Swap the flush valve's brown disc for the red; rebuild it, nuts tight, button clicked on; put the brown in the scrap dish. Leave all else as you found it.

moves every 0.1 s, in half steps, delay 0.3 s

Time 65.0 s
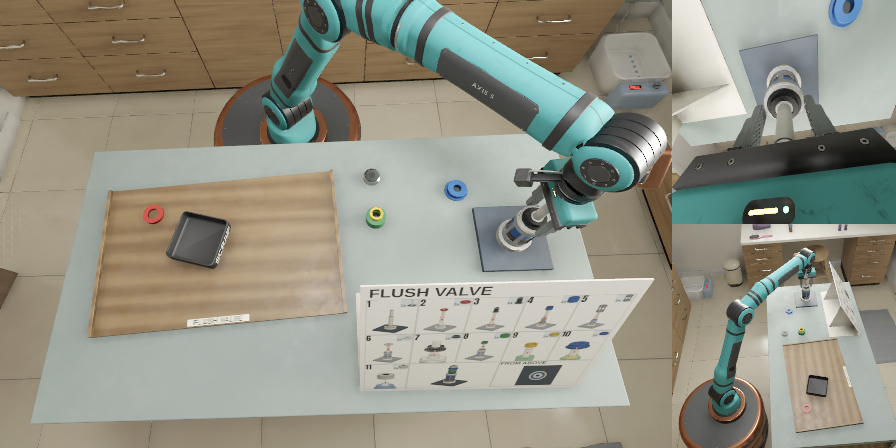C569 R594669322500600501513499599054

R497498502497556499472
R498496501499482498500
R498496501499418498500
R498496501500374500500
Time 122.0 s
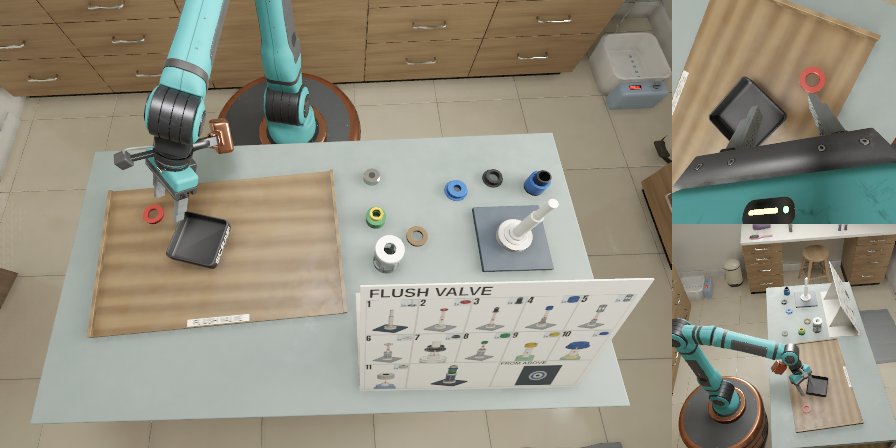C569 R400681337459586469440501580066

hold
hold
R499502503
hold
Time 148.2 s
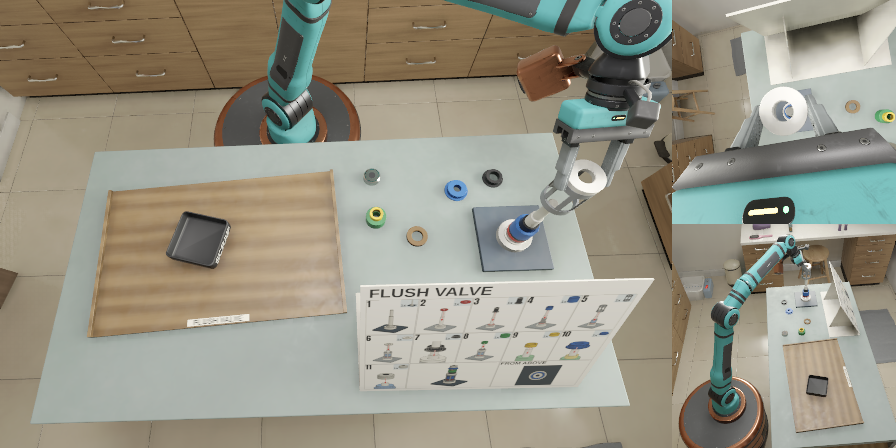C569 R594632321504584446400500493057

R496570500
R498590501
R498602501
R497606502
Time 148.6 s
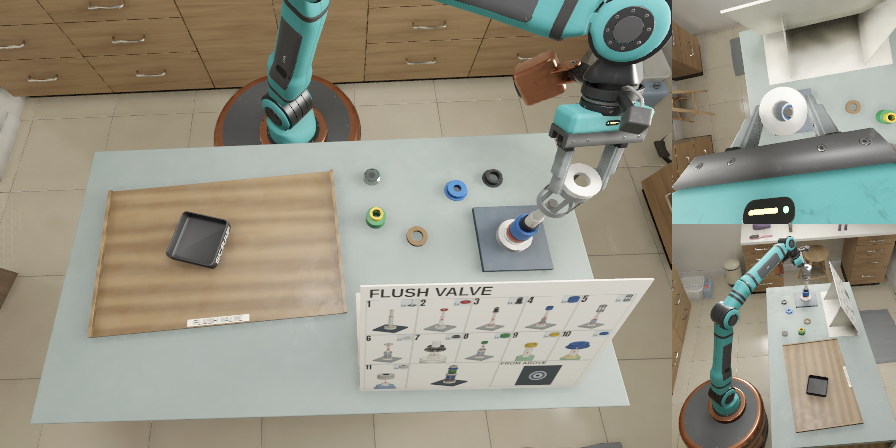C569 R593636320504584445400500493057

R497608502
R497606502
R497592502
R497574502
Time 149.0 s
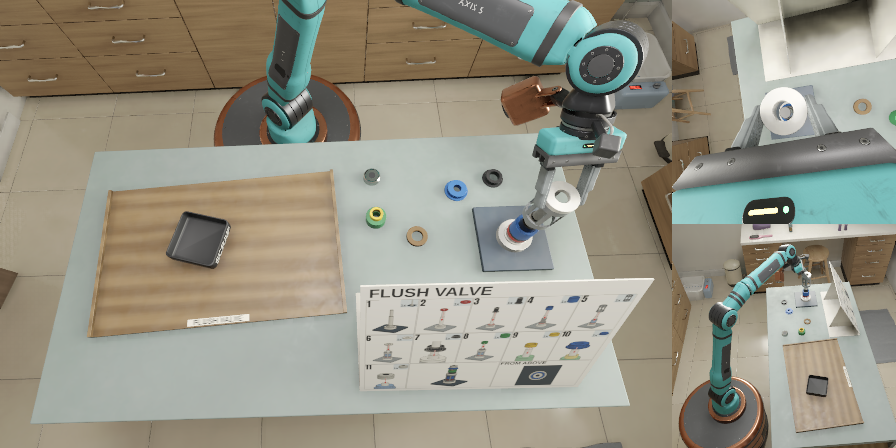C569 R593652320504584445400500493057

R497554502
R497540502
R498532501
R498532501
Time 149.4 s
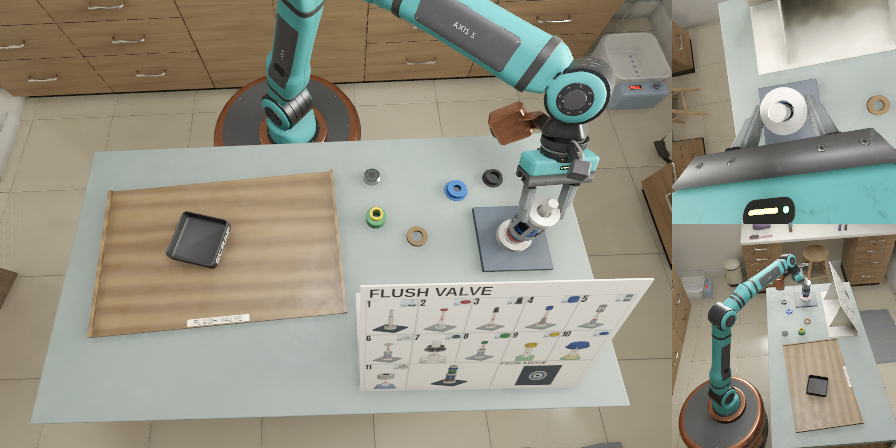C569 R593667320504584445400500493057

R496536500
R496528500
R496518500
hold
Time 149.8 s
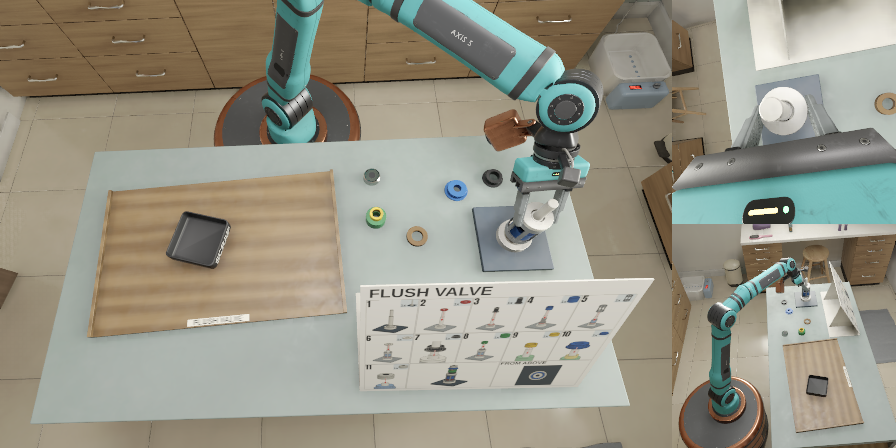C569 R594672320504584445400500493057

hold
hold
R496504500501502502521
hold
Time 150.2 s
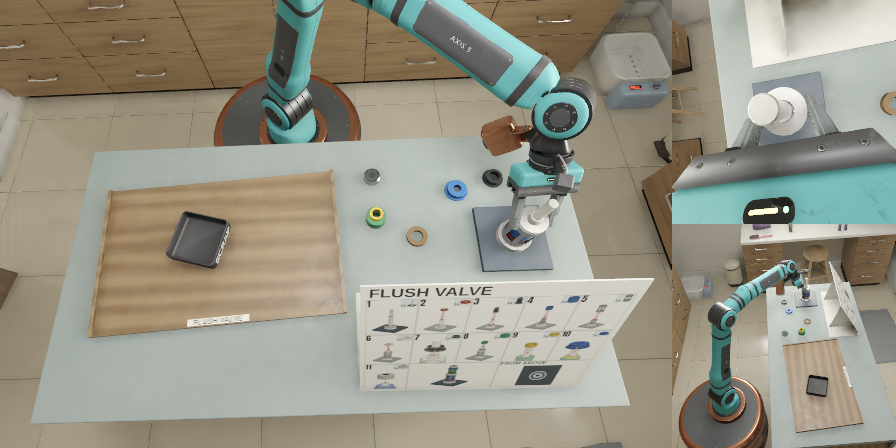C569 R594675320504584445400500493057

hold
hold
R497488511
R497480525
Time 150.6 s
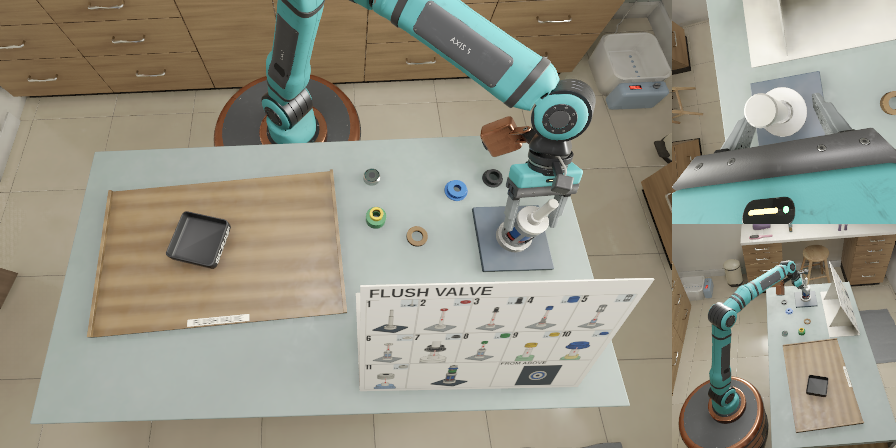C569 R593676320503584446400499493078

R497464549
R496446575502498499500
R494452599513496499478
R491476620533492501500
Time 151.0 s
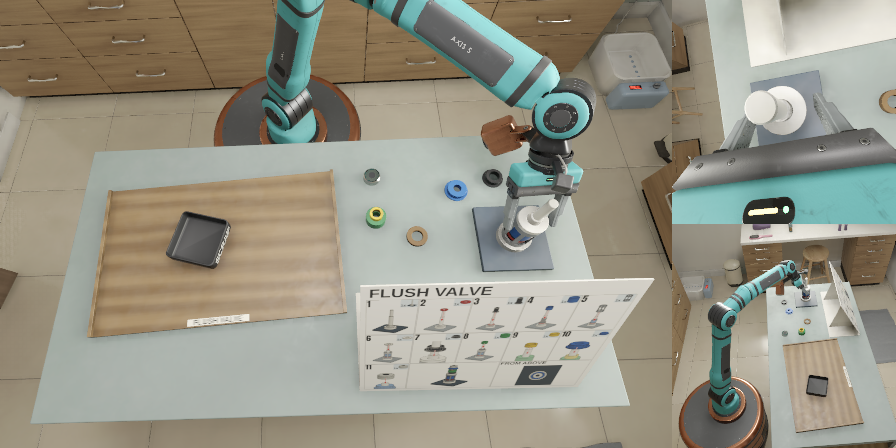C569 R593674322503584446400499494078

R486518632554488505500
R483558639571484509500
R484590631573484509500
R484610613571484509500
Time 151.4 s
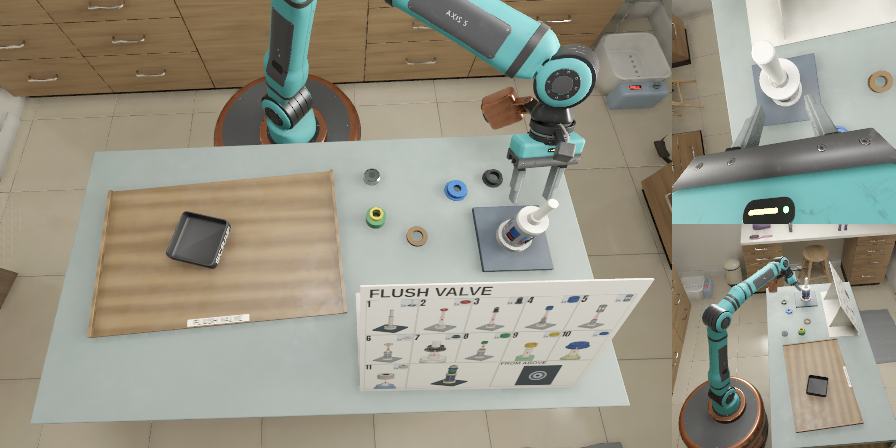C569 R592669337504588453400500491056

R489610582556488508500
R491594550538492505500
R494564525
R495536510
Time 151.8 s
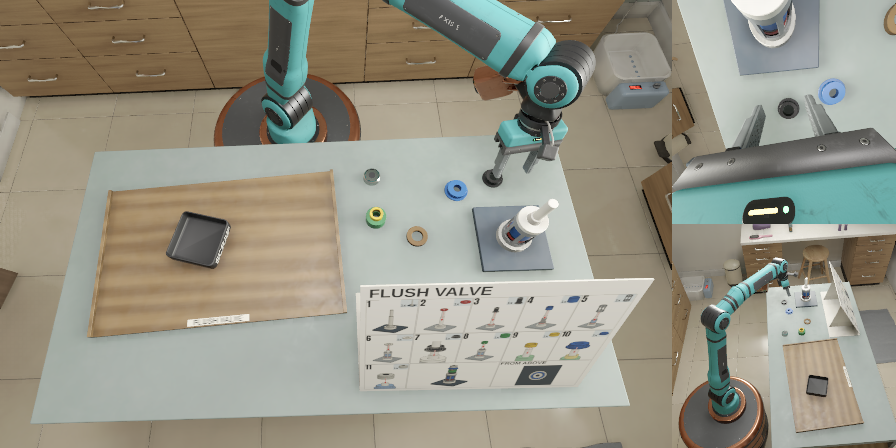C569 R590682356502599487401500483056

hold
R498504501503500501500
hold
hold
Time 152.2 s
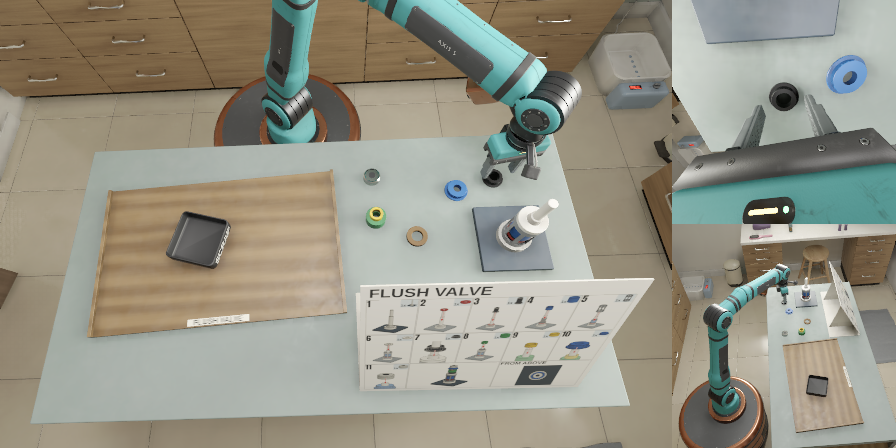C569 R590692360500600499402500481056

hold
hold
R497510499
R497522499
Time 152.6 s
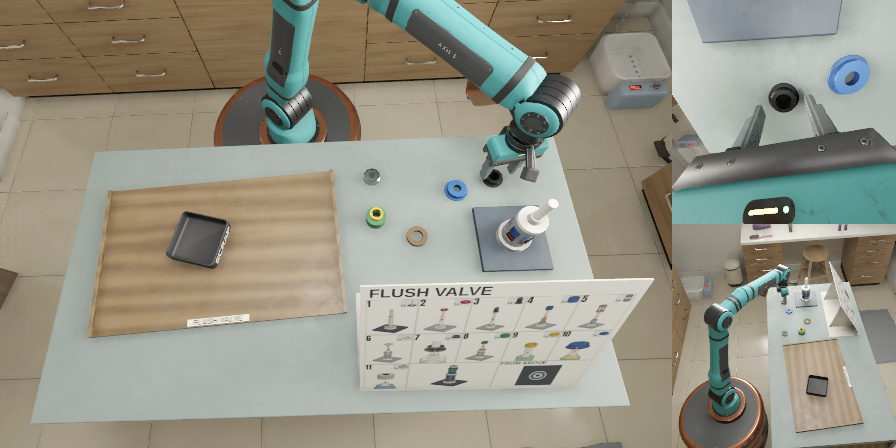C569 R590693360500600500402500481056

R498530501
R497528502
R497518502
hold
hold
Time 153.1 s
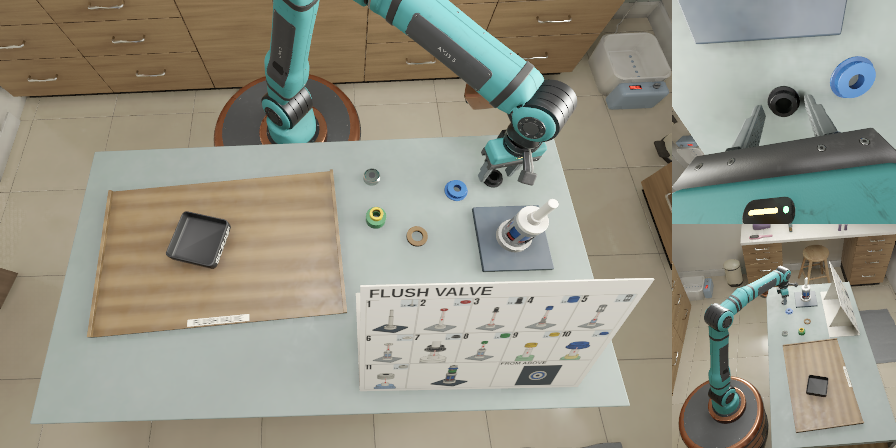C569 R590697360500600500402500481056

R498498501500500500470
R498498501
hold
hold
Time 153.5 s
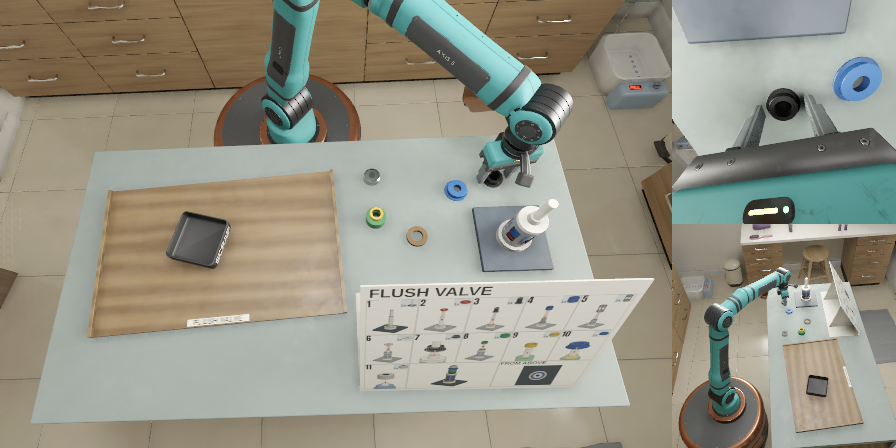C569 R589698360500600500402500481043

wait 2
R497472499
R498442497
R500396481500498500500
R502360464500496500500
R506340440500494500500
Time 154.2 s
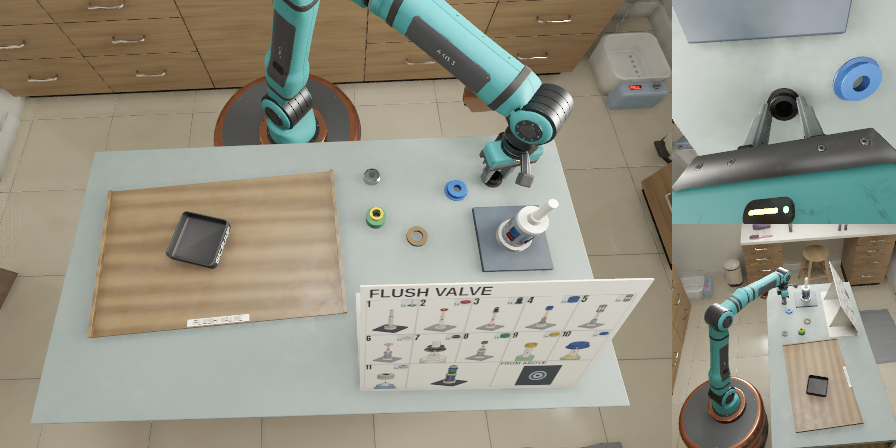C569 R589697360500600500402500481036

R506334421500492500500
R507338403499492498500
R507346388499490498500
R510354377497490499500
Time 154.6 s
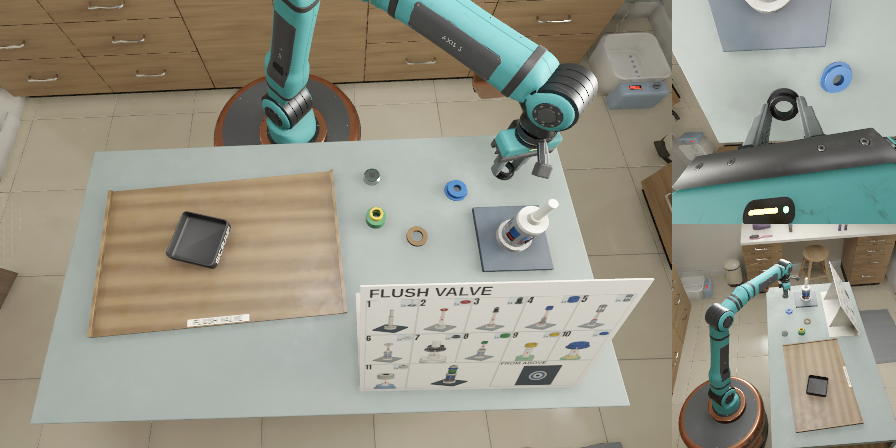C569 R590677355500600501402500479036

R510368373498490501500
R509402383498490501500
R507440400498490501500
R504486432
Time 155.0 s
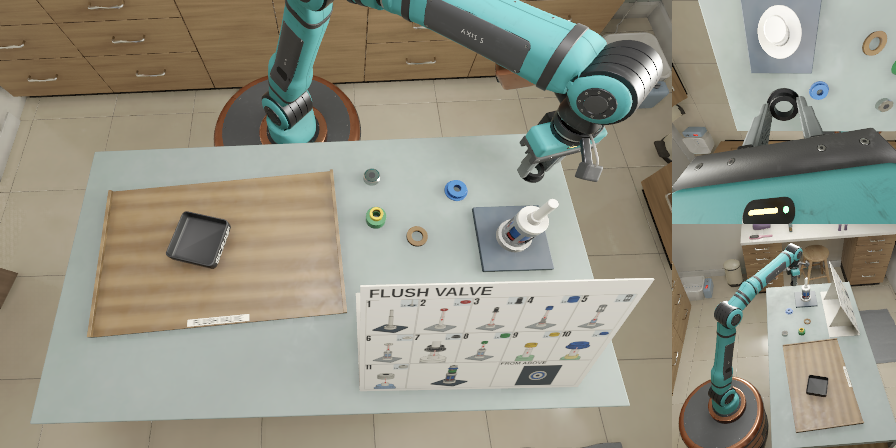C569 R592653338500600501404501473036

R501516462
R499524487
hold
hold
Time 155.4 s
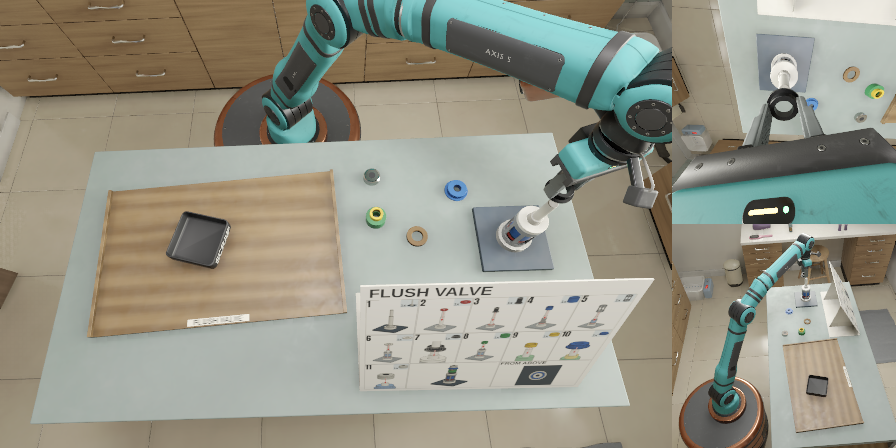C569 R594644323500600500405500469036

hold
hold
hold
hold
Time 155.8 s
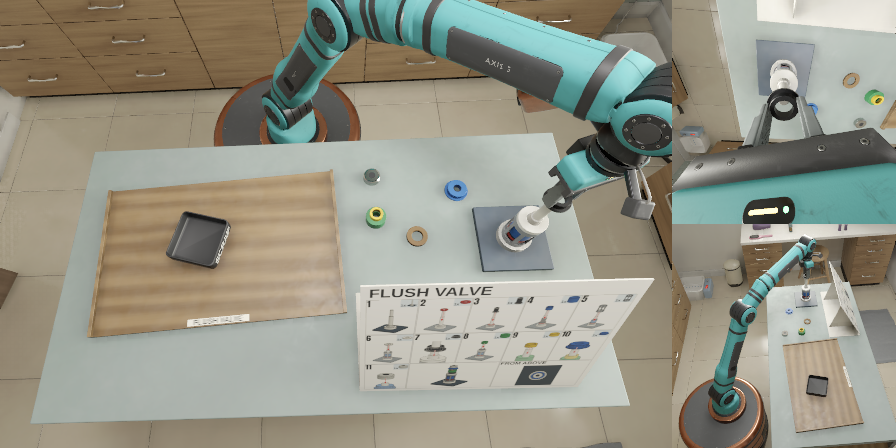C569 R594647322500600500405500469036

R498502501
R498506501
R498522501
R498538501
R498558501
R498570501
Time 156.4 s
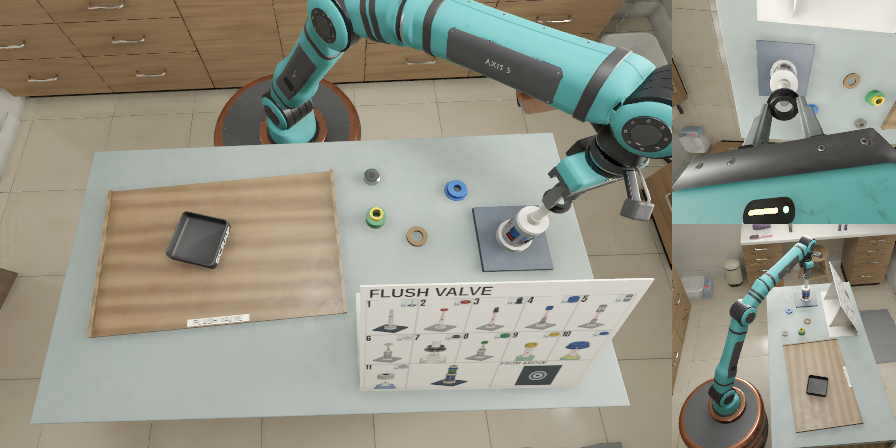C569 R594648322500600500405500469036

R498570501
R497560502
R497546502
R498534501
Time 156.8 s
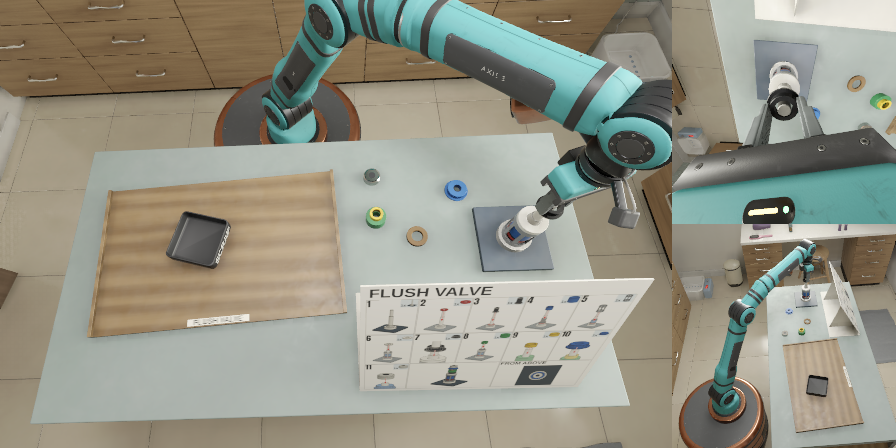C569 R594657322500600500405500469036

R498526501
R498520501
R498514501
hold
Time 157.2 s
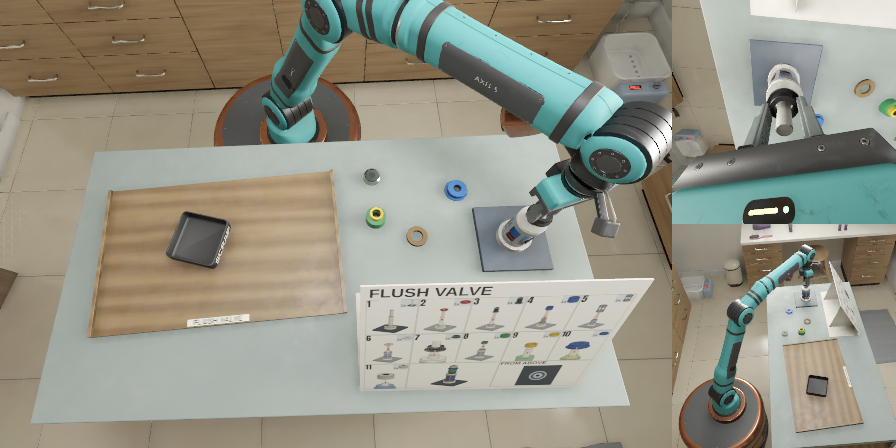C569 R594665322500600500405500469036

hold
hold
R498500501500542500500
R498500501500586500500
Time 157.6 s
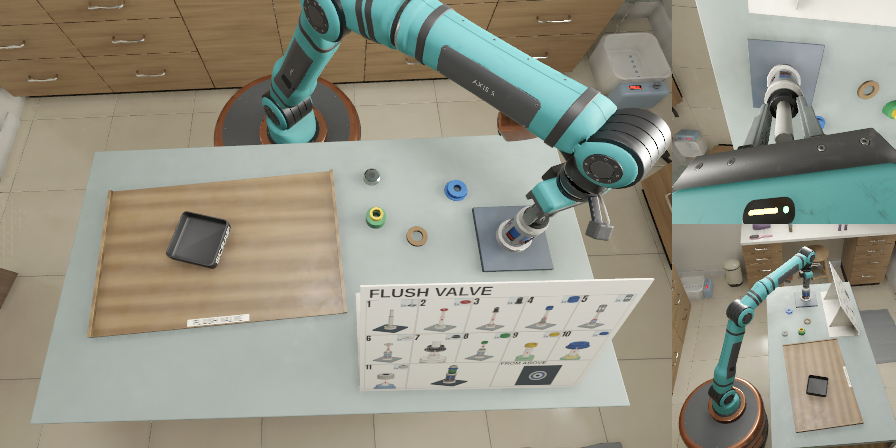C569 R594667322500600500405500469036

R498498501499624498500
R498498501499638498500
R497498499499644498500
R497498499499644498500
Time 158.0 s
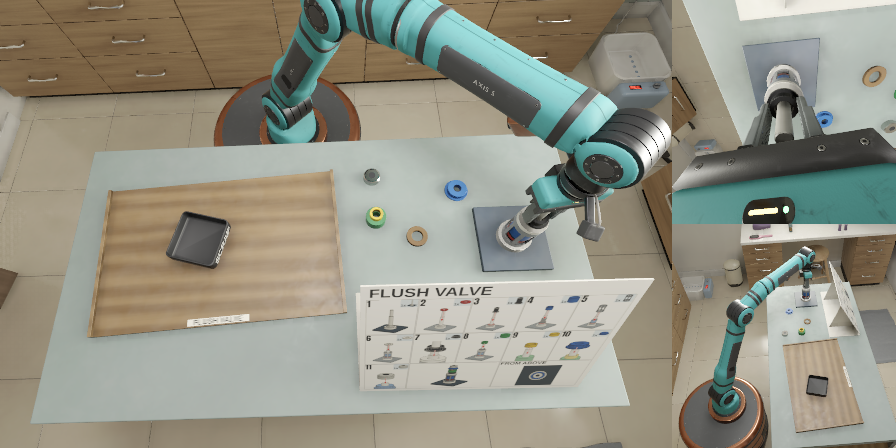C569 R594667322500600500400500501036

R497498499499644498500
R497498499499644498500
R497498499499646498500
R497498499499646498500
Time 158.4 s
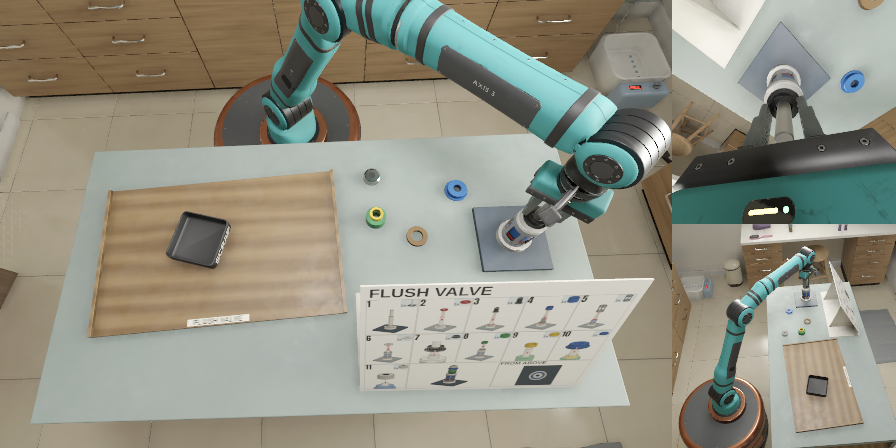C569 R594667322500600500429500570036

R497498499497646499500
R497498499498644501500
R497498499498644501500
R497498499498638501500
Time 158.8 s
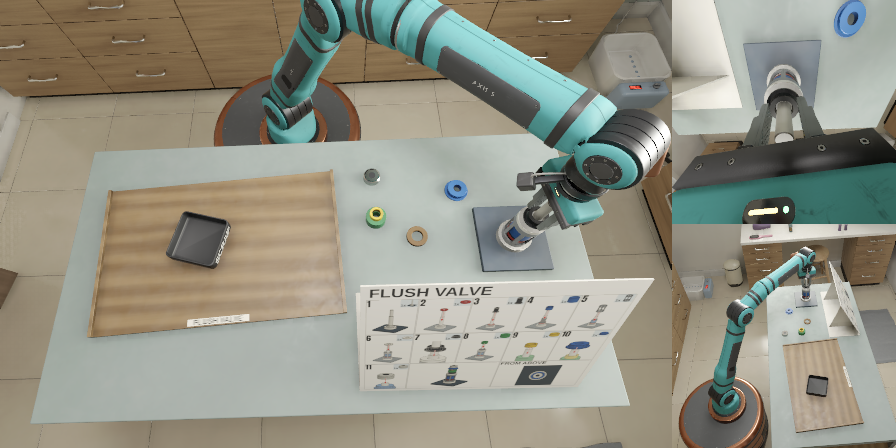C569 R594667322500600500499500600036

R497498499498602501500
R497498499498560501500
hold
hold
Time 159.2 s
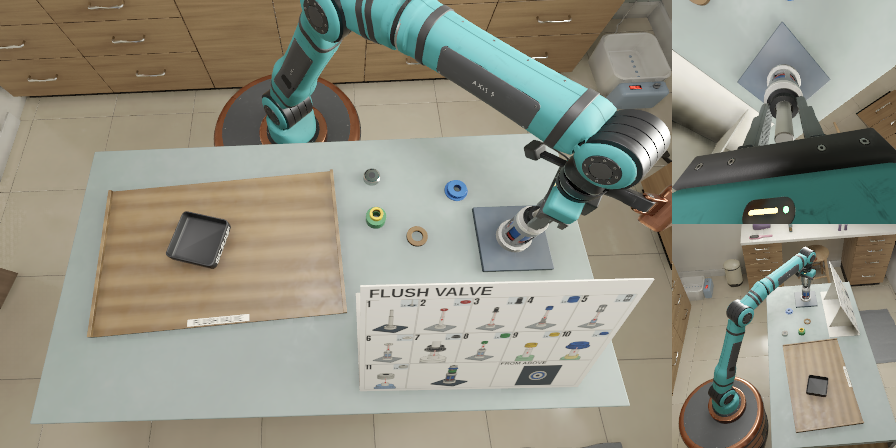C569 R594667322500600500565499576036

hold
hold
R497498499498454501518
R497498499498406501500
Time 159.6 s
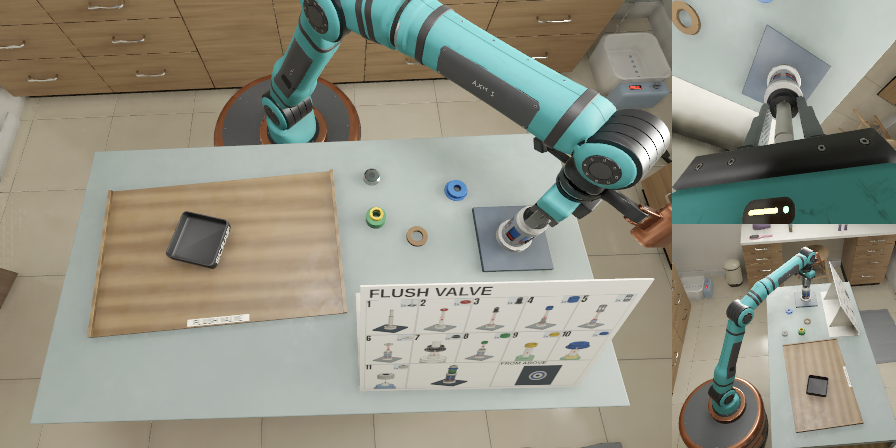C569 R594667322500600500573500568036

R498498501498366501500
R499496503500352500500
R498496501500348500500
R498496501502346499500
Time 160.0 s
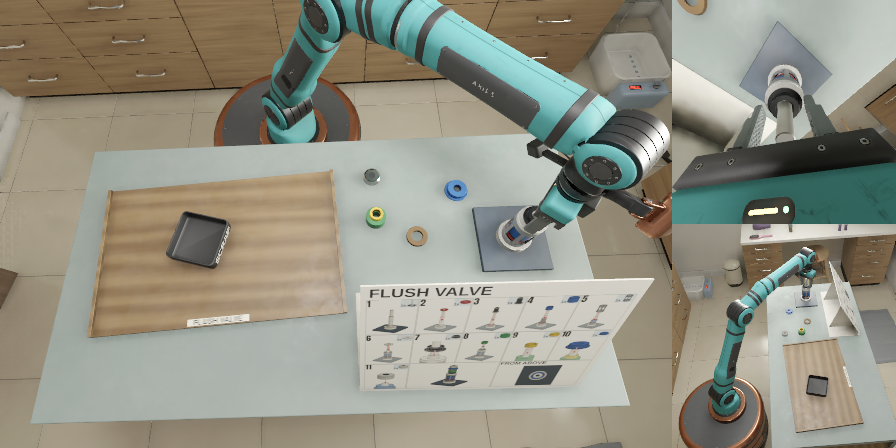C569 R594667322500600500545500589054

R498498501502344499500
R497498502502344499500
R497498502500344500500
R498496501500346500500
